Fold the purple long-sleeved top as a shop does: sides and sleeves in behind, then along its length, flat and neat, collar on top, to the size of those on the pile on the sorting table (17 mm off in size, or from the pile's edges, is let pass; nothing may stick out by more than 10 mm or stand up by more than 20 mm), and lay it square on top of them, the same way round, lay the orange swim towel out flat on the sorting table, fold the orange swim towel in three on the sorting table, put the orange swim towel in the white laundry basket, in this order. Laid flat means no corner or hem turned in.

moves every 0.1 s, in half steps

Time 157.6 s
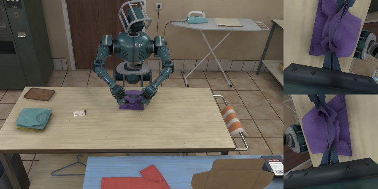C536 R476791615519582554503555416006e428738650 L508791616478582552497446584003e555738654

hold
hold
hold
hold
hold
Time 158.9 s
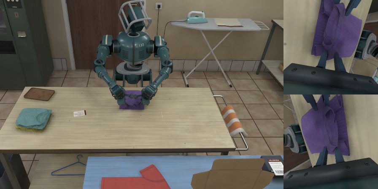C536 R476791614519583553503554416022e429738649 L508791615478583552497446584022e553738654

R502500471493500499500 L501498469492500501500
R502498466491500500500 L502498466491498500500
R501498464489500500500 L500498467488500499500
R502500466488500499500 L501498464487500499500
R502500466487500499500 L501498464487500499500
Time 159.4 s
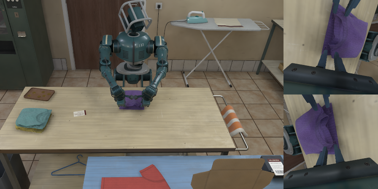C536 R476790605519587546503546411022e440738650 L509790606477587544497454589022e544737653

R501494469484500498500 L501494469484500498500
R501486473480500500500 L502488475481500497500
R501478482482500499500 L503478481482500499500
R501472488485500500500 L499472487485500500500
R501476493488500499500e467474500 L501476493489500500500
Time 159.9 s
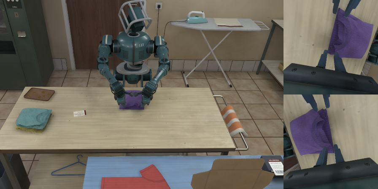C536 R477785599519593532504532405022e435733649 L509785600478593530497469595022e548733653

R500482496493500499500 L501482497493500499500
R499490498
R500496500
hold
L500500500
R498500501498500501500 L500500500498500501500
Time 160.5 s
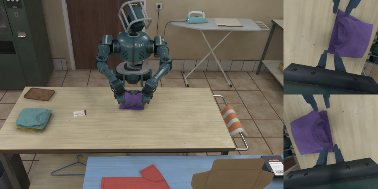C536 R477784598520593530504530405022e433731649 L509784600479594528496471596022e550732653

R496498506494504501500 L499496503496504502500
R495492518489510500500 L499494507492508501500e531484506
R491486533486518502500 L495490513486514502500
R488484541483522501500 L494488516482520504500
R487486545480524500500 L493488519480522505500
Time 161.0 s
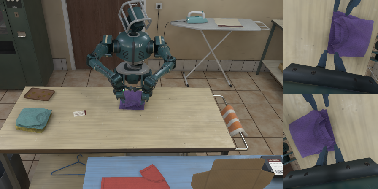C536 R475782603521596520494521402022e415726652 L508782602479595522504478597022e559729654

R488488547480524500500 L490488518479522503500
R491490548481524502500e435470527 L489492518479522503500
R495492546481524502500e445466529 L489494518480522505500
R495496548485526500500 L489498518485524505500
R495500548491526500500 L487498519490526502500
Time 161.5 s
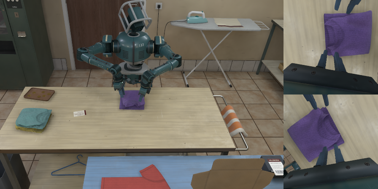C536 R473779617522598495470502405022e398719659 L505780607478597508527498596022e568726657

R497502547496528500500 L485500520496528500500
R498504549498530501500 L484502523500530500500
R498504549500530500500 L482504523500532500500
R498504549502530499500 L480504524500532500500
R498506549502530499500 L478506523500532500500e485498496
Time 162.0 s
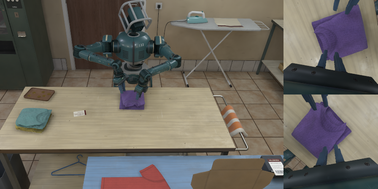C536 R472780629519597487446500416022e392716663 L501780613481598511552500585022e567727656

R501508550501530502500e496484506 L478508523500532500500
R503512549501530502500e502482504 L478508523500532500500
R504512547500528500500e503486503 L475510522502530499500
R502512539502524499500 L479508516500524500500
R502510530502518499500 L483508512500518500500
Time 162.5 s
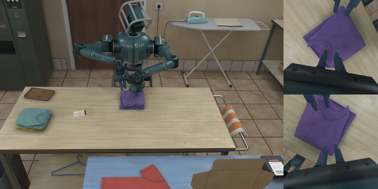C536 R473783642515597483426500433022e393713664 L495783618485598516573500568022e562728655

R502504514 L493504508500510500500
hold
R500500500
hold
R501500502500502500500
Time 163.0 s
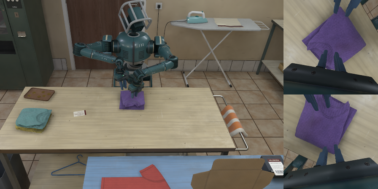C536 R473783644515597483424500435022e393713663 L494783619486598517576500565022e561728655

R510500502500506500500 L499500498500506500500
R520500504500512500500 L498500496500512500500
R533502505500520500500 L497502493500522500500
R543502507500526500500 L496502491500528500500
R544502509500530500500 L497502493500530500500
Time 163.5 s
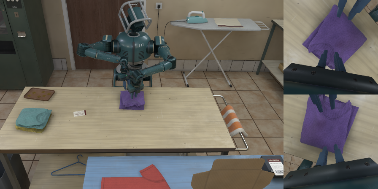C536 R481783645512597481414500449022e400711660 L493783618489597519586500551022e558729654

R541502508500532500500 L497502493500530500500
R536502506500532500500e551486486 L497502493500530500500
R533504505500530500500e548486489 L497504493500532500500
R527504506500530500500 L498504495500532500500
R522506505500530500500 L498506496500530500500
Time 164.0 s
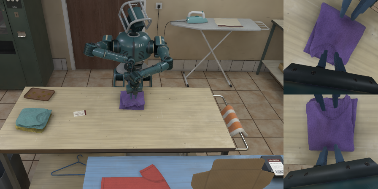C536 R489784646505597478403500475022e414708656 L492784616495597522597500524022e552730654

R517504503499532498500 L498506496500530500500
R512508503499530498500 L499508498500530500500e481498497
R507516501500524500500 L499514498500526500500e487500499
R503526501500518500500 L502524499500518500500e493510499
R502536499500510500500 L502538499e497520499
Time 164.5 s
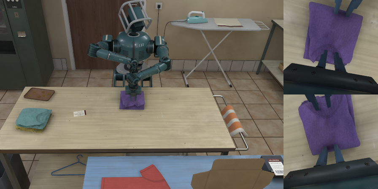C536 R492789647501597477400500497022e421709655 L492789616499597523600500503022e549731653

R500542500 L500542500e500518500
R500538500 L500538500
R500528500 L500528500
R500516500 L500514500
L500506500
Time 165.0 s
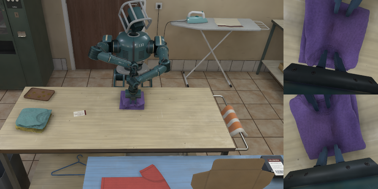C536 R492795647500597477400500498022e422713653 L492796616499597523600500503022e548735653

hold
L500502500500502500500
hold
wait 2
L499502498
hold
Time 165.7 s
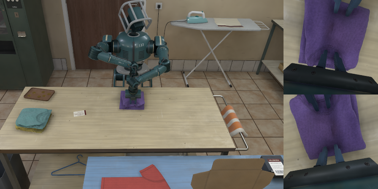C536 R492795647500597477400500498022e422713653 L492796616500597523600500502022e548735653

hold
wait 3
R498504501502498499500 L502502499500498500500
R498504501502496499500 L502504499500496500500
R496504500500494500500 L503504501500492500500
R494504501500490500500 L505502502500490500500
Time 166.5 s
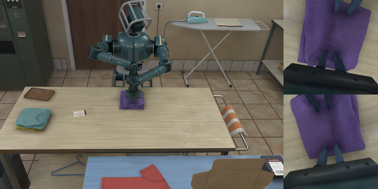C536 R491795647502597477400500495022e422713653 L493796616499597522600500506022e549735653

R489504500501486502500 L505502502500488500500
R487506501501484502500 L507502501500484500500
R485504500500480500500 L508502503500480500500
R482504499502478499500 L511500504500478500500
R481504497503476501500 L511500504500476500500
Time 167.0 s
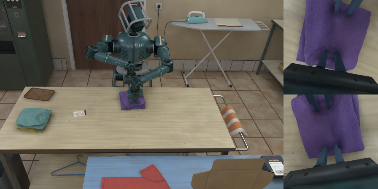C536 R489795647505597477402501480022e416714654 L494796617495597522598500520022e553736654

R481506497501474502500 L511502504500474500500
R479504498501470502500e473498508 L511502506500472500500
R477504497501470502500e469496510 L510502508500470500500
R476504495501468502500 L510500508500470500500
R477504493500466500500 L511500510500468500500e530492504
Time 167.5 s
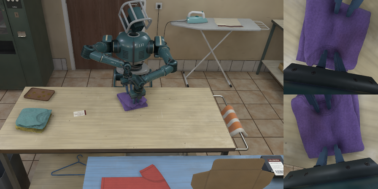C536 R483795646511597480412500453022e409713656 L498796619489598519588500547022e561736655

R477504493500466500500 L511502510500466500500
R477504493501466502500 L510502513502466499500
R477506493501464502500 L510502517502466499500
R477504493501464502500 L509500520500466500500
R479504496501464502500 L509502525500464500500
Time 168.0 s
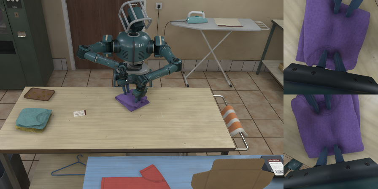C536 R479795645516597484428500430022e400715659 L500796623484598516571500570022e569735657

R479504498501464502500 L508502527500464500500
R479504498500464500500 L507502530500466500500e533488514
R482504499500464500500 L504500533501466502500
R484504503501464502500 L504500533503466501500
R485504505501466502500e484502509 L505502535502466499500
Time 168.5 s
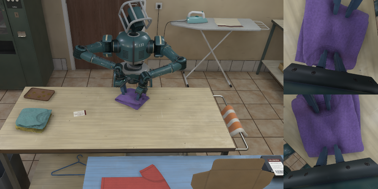C536 R474795645521597490457500410022e393717662 L502796631479597510543500590022e578733660

R486504504501468502500e486500508 L503502536500468500500
R488504508501470502500 L500502539500470500500
R489504509501470502500 L500502539500472500500
R490504511500472500500 L500502539502474499500
R492502512500474500500 L500502539502476499500
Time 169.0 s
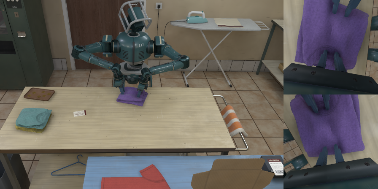C536 R472795647523597495482500402022e390718664 L502796642478597504518500598022e584731663

R494502516501476502500 L498500538500476500500e510488507
R495504518501478502500 L499500538500480500500
R496504520501482502500 L499502536500482500500
R496504521503484501500 L499502536502486499500
R497504523503488501500 L498502534502488499500
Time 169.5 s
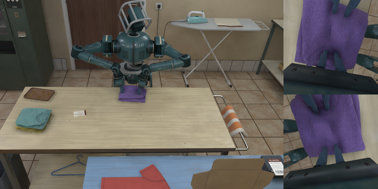C536 R471795651523597500499500400022e388719665 L502796651478597500501500600022e586730665

R496504526500492500500 L499502531500492500500
R497502528500494500500 L501502530500496500500
R499502527e501492502 L502500528
R500504529 L501500526
R499504527 L500502524
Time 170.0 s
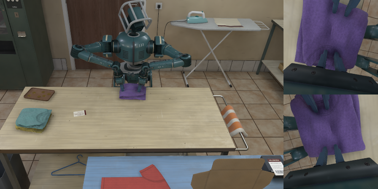C536 R471795658523597500502500400022e388718665 L502796659478597499498500600022e587729665

R499504527 L500502524
R499504522 L499502522
R499504522 L500502520
R498502521 L498502516
R499502518 L500502515
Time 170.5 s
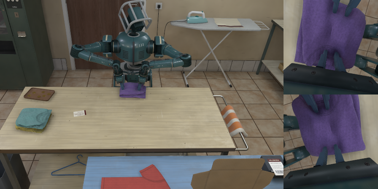C536 R471795663523597500502500400022e387717666 L502796664478597499498500600022e588729665

R499504513 L499502513
R499504513 L500502511
L499500507
R499502507 L500500504
hold
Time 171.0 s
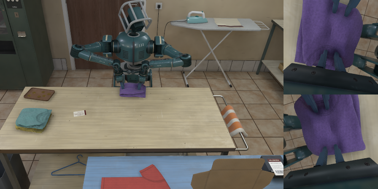C536 R471795665523597500502500400022e387717666 L502796666478598499498500600022e588729665

hold
L500502500
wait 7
R499494503 L500492500e503488501
R499484503 L500480500
R499470503 L500468500
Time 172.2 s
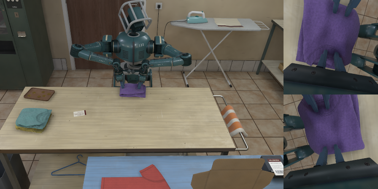C536 R471794665523597500502500400022e387717666 L502794666478597500498500600022e588727666

R500460500 L500460500
R500454500 L501456502
R499454503 L500454504
R497456508e494474516 L503456507
R494460511 L505458511
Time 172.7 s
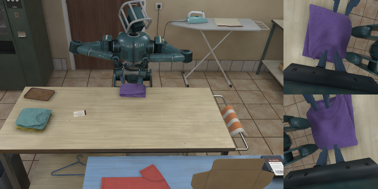C536 R470781666523597500502500400022e385711670 L502782667478598499498500600022e589722667

R494466511 L505466511
R495476509 L504476509
R497488503 L502488504
hold
hold
B499500500
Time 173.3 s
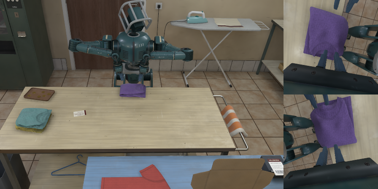C536 R469777668523597500502500400022e383709672 L503778668478597499498500600022e590719669

B493500500
B482499500
B469497501
B457496501
B447496501
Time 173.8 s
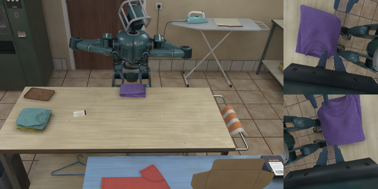C536 R468777679523597501502500400022e382709683 L502778680478597500498500600022e589719680

B440496500
B436496501
B434495501
B436495501
L500500500 B439495501
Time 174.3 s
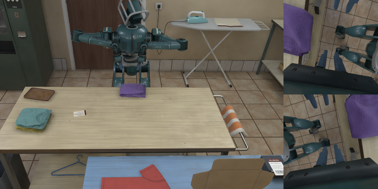C536 R465777712523597501502500400022e379709716 L498778713478597499498500600022e585719714

B446496501
B455497501
B466498500
B478498500
hold
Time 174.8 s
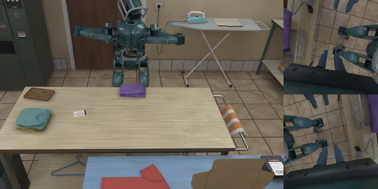C536 R463777734523597500502500400022e377709738 L496777735478597499497500600022e583719736

hold
hold
R500500500
hold
hold
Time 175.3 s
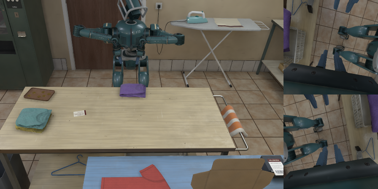C536 R462777734523597501502500400022e377709738 L496778735478598499497500600022e583719736

hold
R506506484494500501540 L504506485494500501540
R511512466487500499540 L507512466487500499540
R517520446478500499540 L513520446479498498540
R522526431471500500540 L516524434472498497540
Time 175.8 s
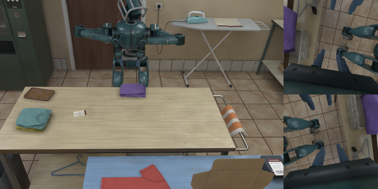C536 R464779728523597492502491400043e379709736 L497780729478597491497509600043e584720736

R523528428468500501540 L516526429466500498540
R522528431465500500539e531500477 L515526432466500498538
R515526441465498500500 L513524441466498498500
R512522449465498500500 L510522449466498498500
R507522457466500498500 L503522459466498498500
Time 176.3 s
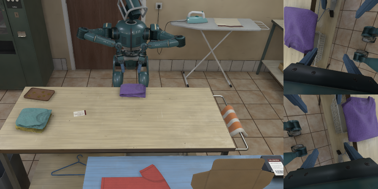C536 R469786712522592467504465406083e387711730 L501786714480592465496535594083e585724737

R502520466466500498500 L502520466464500499500e492514493
R501518473466500498500 L501518473464500499500
R502516475464500499500 L500518476466500498500
R501518478466500498500 L501518478466500498500
R502516479466500498500 L502516479467500500500
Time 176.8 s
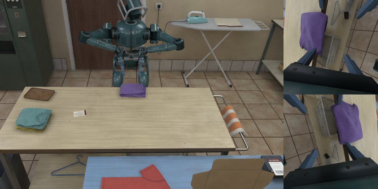C536 R469792704523575438503436423091e390718726 L501792705482575436497564577090e583730734

R502514479466500498500e523536483 L500514480467500500500
R503514481466500498500e523536483 L500514480466500498500
R501512482466500498500e524538485 L500512480464500499500
R501512482466500498500e520546486 L501510482465500500500
R503510481466500498500e517556490 L501510482467500500500
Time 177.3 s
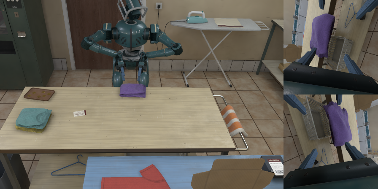C536 R470795699524552418502416446091e395729721 L501795700482552417498585553090e580740732

R501510482466502498500 L502510484466500498500
R500510485466500498500e503576503 L500510485466500498500
R501510487466500498500e494578507 L501510487466500498500
R500508485466500498500e496572511 L500508485466500498500e487546501
R501506487467500500500e500562511 L501506487467500500500e493552510
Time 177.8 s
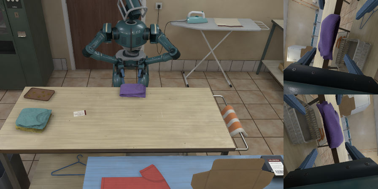C536 R470798695525525406501403475091e396746722 L501798696483525405499597525090e576750731

R500508491473500499500e500550511 L500508491473500499500e499546512
R499504494479500498500e501536508 L500504496480500500500e499534512
L501502497489500500500
hold
R500500500
